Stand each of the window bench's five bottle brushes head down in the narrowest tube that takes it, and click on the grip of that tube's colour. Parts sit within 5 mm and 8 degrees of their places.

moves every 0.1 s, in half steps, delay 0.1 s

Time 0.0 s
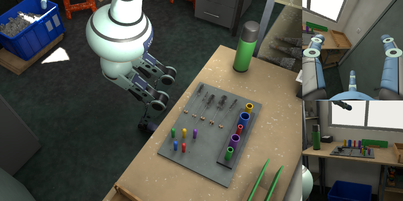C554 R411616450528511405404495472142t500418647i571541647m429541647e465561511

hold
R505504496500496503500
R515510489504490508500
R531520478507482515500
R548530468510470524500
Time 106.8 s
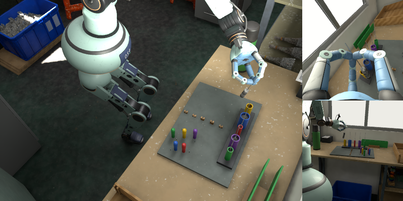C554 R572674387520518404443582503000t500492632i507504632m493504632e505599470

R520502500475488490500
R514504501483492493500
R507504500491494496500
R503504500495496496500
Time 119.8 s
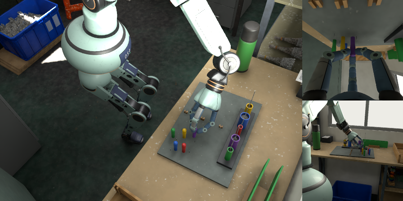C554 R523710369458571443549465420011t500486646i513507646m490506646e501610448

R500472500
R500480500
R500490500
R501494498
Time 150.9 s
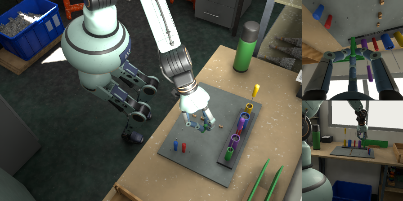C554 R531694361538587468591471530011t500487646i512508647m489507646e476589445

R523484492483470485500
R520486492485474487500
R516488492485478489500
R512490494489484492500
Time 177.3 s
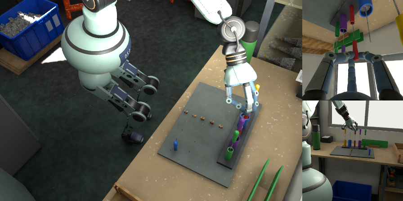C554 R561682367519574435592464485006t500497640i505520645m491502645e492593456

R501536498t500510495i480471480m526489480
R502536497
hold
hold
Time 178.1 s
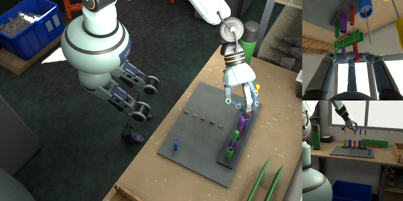C554 R560683367520572434591462486006t500498639i504522645m491502645e492593457

R497504498492500494500
R497500498494500495500
R498500499496500495500
R501500498
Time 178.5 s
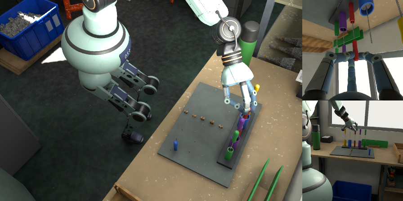C554 R560682367523569431590458488006t500497640i505520645m491501645e491592458

R501500498498500499500
Rt500511494i479473480
hold
hold
R500502497
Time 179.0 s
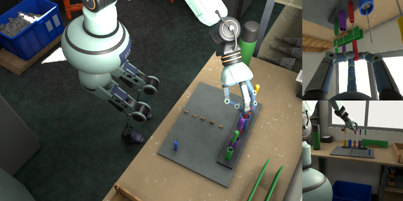C554 R560682367523568431590458488006t500497640i505520646m491501645e491591458

R498506496
hold
hold
hold
Rt500505497i487488491m514494491
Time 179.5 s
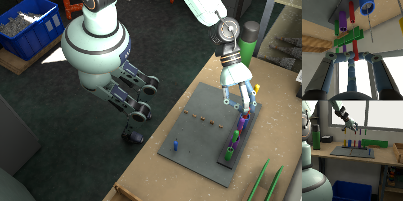C554 R559682367523568431590457488006t500497640i505520645m491501645e491591458

Rt500500501i499500500m501500500
R501504498t500498500i502501500m498501500
Rt500495501i504501500m497502500
Rt500486504i509501500m491506500
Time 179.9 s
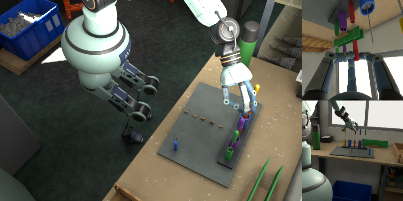C554 R559682366523568431590457488010t500497639i507523646m489502646e491591458

Rt500480506i513496501m491508501
Ri510494501m493507501
Rt500492503i506492501m496505501
Ri503493500
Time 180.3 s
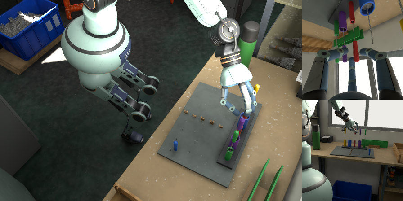C554 R559683366523568430590457488031t500478645i518518647m480510646e491592457

Rt500499501
hold
hold
hold
R496490512
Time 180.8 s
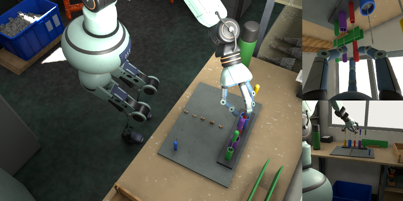C554 R559683366523568430590457488032t500476646i521513647m479511647e491592457

R490478525
R477470535502504501500
R463474537503512502500
R441502527505524504500
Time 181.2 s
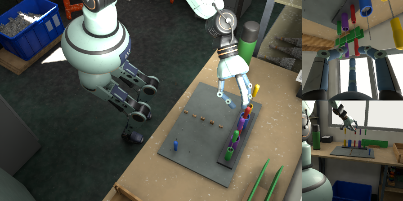C554 R556678372521568430589458486032t500476646i521513647m479512647e488587461

R423536508508536503500
R411562493506544505500
R405574485505548506500
R404578482504548505500
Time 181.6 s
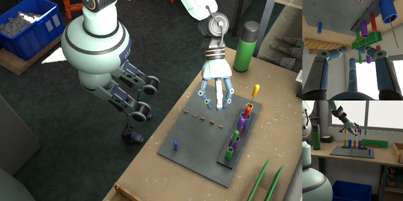C554 R535689373496572431581462456032t500476646i521513647m479512647e488587460

R408578480503548507500
R418570483501542506500
R433556486499534504500
R454538492498524503500
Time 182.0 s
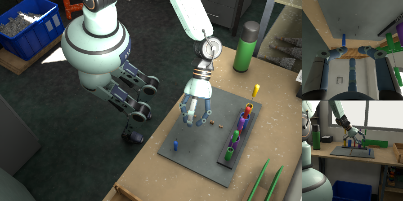C554 R516703369473572436565465433032t500476646i521513647m479512647e492596453

R471524496498516503500
R484512498499510502500
R491506499
R497502498
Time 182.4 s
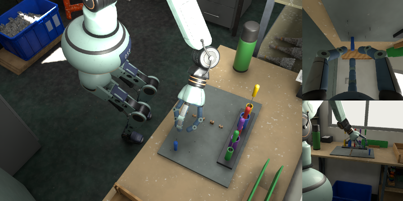C554 R512707369466571438559465428032t500476646i521513647m479512647e493599450

hold
hold
R502500501
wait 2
R494506488
R486514475
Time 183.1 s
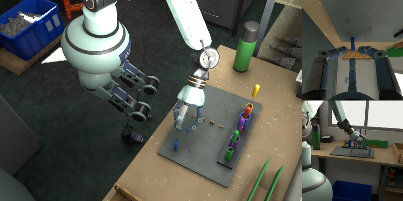C554 R511707368467571438560465428032t500476646i521513647m479512647e493599450

R481522464
R479524460
R482520467
R486514475
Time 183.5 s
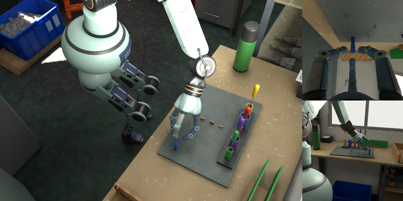C554 R507712361466571438559465428032t500476646i521513647m479512647e492603444

R490508483
R494506491
R498504496
hold
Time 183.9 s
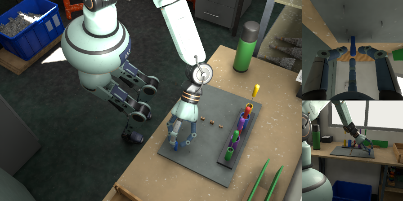C554 R506714358467571438559465428032t500476646i521513647m479512647e492605443

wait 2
Rt500505500i496497500m504498500
hold
Rt500505500i496497500m505498500
Rt500505500i496497500m505498500
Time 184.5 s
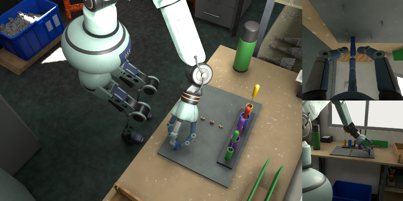C554 R506714358467571438559465428024t500481646i518510647m482510647e492605443

Rt500505500i496497500m505498500
Rt500505500i496497500m505497500
Rt500505500i495497500m505497500
Rt500499500i499500500m505497500
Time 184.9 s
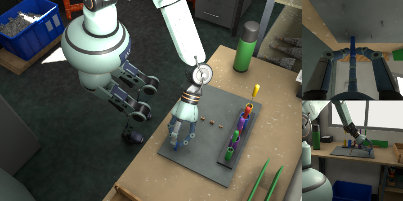C554 R506714358467571438559465428015t500485647i514508647m487508647e492605443

Rt500503498i495497497m504497497
Rt500507496i490494494m509495494
Rt500509496i489494494m509495494
hold
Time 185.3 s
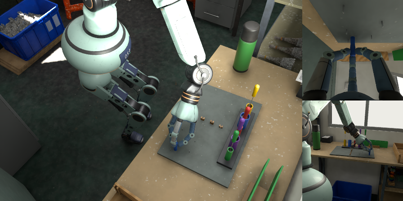C554 R506714358467571438560465428012t500486646i513507647m488506646e492605443

R498496499
R498492499i491493495
R500484500
R500474500
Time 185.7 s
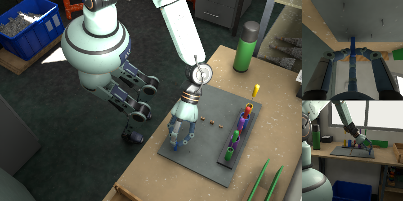C554 R505712357467571438560465428012t500487646i513507647m489506646e491604443

R500470500
R500470500
R500476500i489493494m509495495
R500484500t500508496
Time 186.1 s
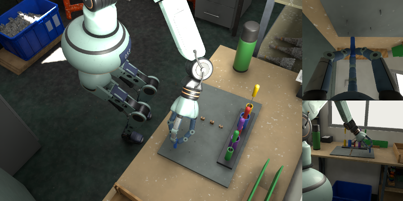C554 R506706357467571438560465428012t500487646i513507647m489506646e490600445

R500492500
Rt500509496m510495495
Ri489492493
R500500500i488492493m510494494
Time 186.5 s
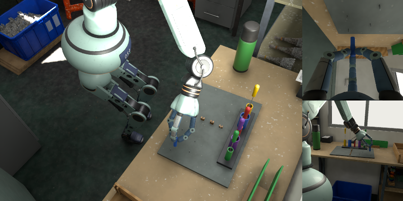C554 R506705358467571438559465428011t500487646i513507647m489507646e489599445

hold
R502500501502498501500m511494494
R506498502506492502500t500510495i488491493
R514496505515484503500
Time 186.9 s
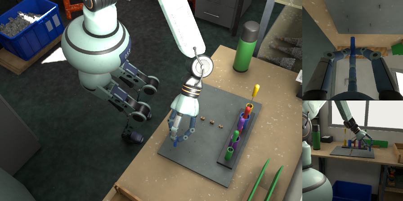C554 R506705358467571438560465428011t500487646i513507647m489506646e489599445

R521496508522474504500i487491492
R527494510526464504500m512494494
R531492512528458503500m512494493
R534492515527456500500
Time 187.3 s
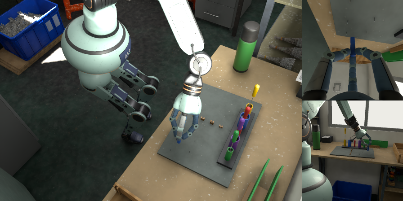C554 R510704359476579444574478436011t500487646i513507646m489506646e487597446

R534490515524456498500
R534490515520454497500
R534490515518454496500
R534488515515456493500
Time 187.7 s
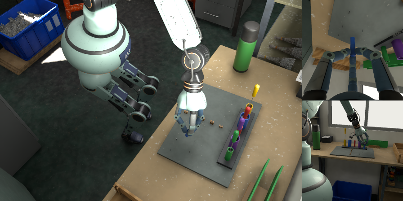C554 R519702364496589455592486465011t500487646i513507646m489506646e483592447

R535488513511458491500
R535488516508460489500
R535486516504460488500
R533486516502460487500t500511495m511493494
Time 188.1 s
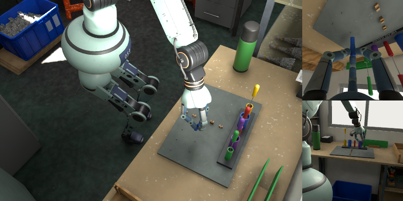C554 R528700367515592464598481493011t500487646i513507646m489506646e481590448

R533486516501462486500
R533486516498464486500
R534486515495466486500
R534484515491466486500
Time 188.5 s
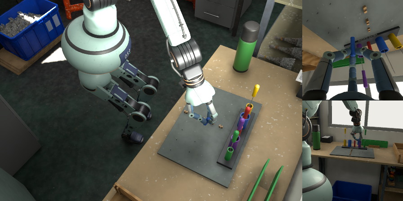C554 R535697371534589470594471520011t500487646i513507647m489506646e479588449

R533484516489468485500
R531484515486470485500
R532484513483472485500
R531486512482476487500
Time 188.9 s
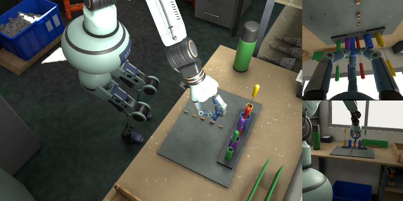C554 R543693374550582472583464544011t500487646i513507647m489506646e478587450

R526486509483482490500
R517490507486486492500
R511494505491492496500
R508496503495496496500
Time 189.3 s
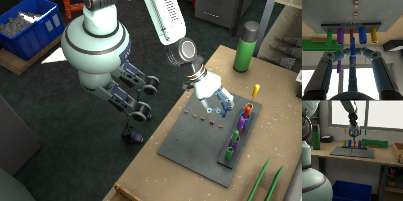C554 R548690376559575470574465557011t500487646i513507647m489506646e478586451

R506498502497496498500
hold
hold
hold
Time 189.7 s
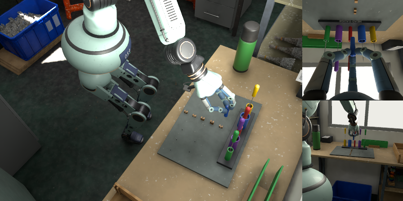C554 R549690376561573469572465560011t500487646i513507647m489506646e478586451

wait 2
R503486500
R509468501
R519446504t501511494i487490492m511494494
R530430502
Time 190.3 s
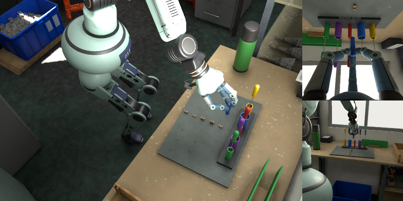C554 R551685377561573469572465559011t500487646i513507647m489506646e478585452

R546424504
R558432505501500498500
R558456505
R549484504
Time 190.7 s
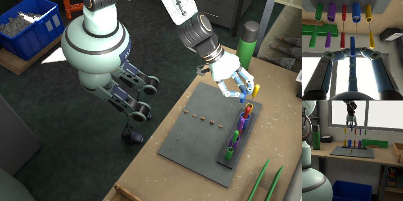C554 R563670378561573470572464559011t500487646i513507647m489507646e478583457

R532506503
R516516502
R506520499
R503520500
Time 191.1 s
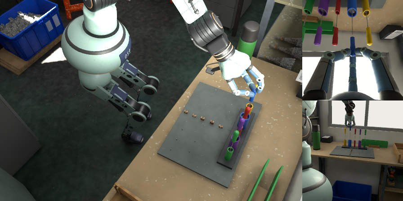C554 R567672378561573470572464559011t500487646i513507647m489507646e481584456

R500520500
R500518500
R500512500
hold
